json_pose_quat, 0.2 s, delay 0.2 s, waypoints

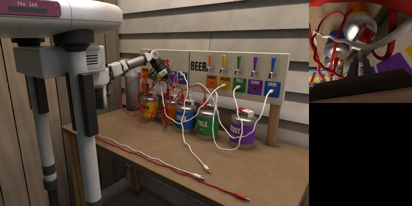R 924 166 244, 36 -42 -83, 76 65 0, 14. Base. Camera -215 -724 539, 71 65 -27, 67 -74 -1
{"arm": {"position": [0.924, 0.166, 0.244], "rotation": [0.265, 0.398, 0.870, -0.122], "gripper": 0.014}, "base": [0.000, 0.000, 0.000]}

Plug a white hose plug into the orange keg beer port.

{"arm": {"position": [0.924, 0.166, 0.229], "gripper": 0.000}}
